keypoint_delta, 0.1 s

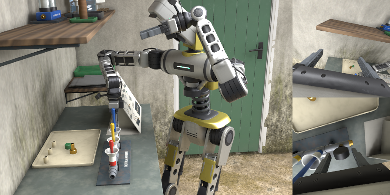R -174 616 1473, 0 100 0, -1 0 100, 66. L -14 148 1177, -96 28 -3, -2 5 100, 110. Base. Camera 1529, -1 32 95, 100 3 0

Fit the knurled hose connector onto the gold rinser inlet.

R500480500 B500500500
